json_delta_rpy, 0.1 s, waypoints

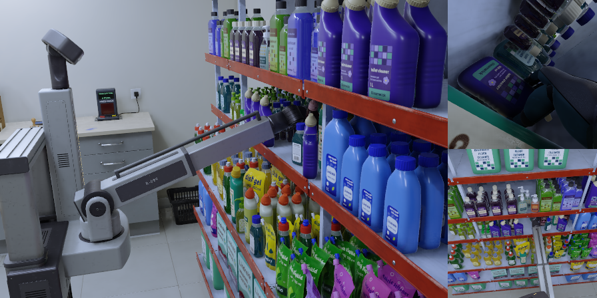R 1007 119 446, 99 -8 -8, 8 100 0, 83, tips 19 -1 123, 22 98 121, 4 97 123, -12 97 119, -28 99 100. Base. Camera 167 -1564 832, 21 94 -27, 97 -23 -4

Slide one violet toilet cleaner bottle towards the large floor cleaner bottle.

{"arm": {"position": {"x": -1.0, "y": 0.7, "z": 2.2}, "rotation": {"roll": 0.3, "pitch": -0.1, "yaw": 0.0}, "grip": 0.74, "thumb": {"thumb_x": -3.3, "thumb_y": 33.8, "thumb_z": -3.1}, "index": {"index_x": -0.7, "index_y": -13.8, "index_z": 2.4}, "middle": {"middle_x": 0.3, "middle_y": -12.5, "middle_z": -0.2}, "ring": {"ring_x": -0.3, "ring_y": -5.1, "ring_z": 0.8}, "little": {"little_x": 0.0, "little_y": 3.5, "little_z": -1.7}}, "base": {"forward": 0.2, "left": 0.1, "turn_left": 0.0}}
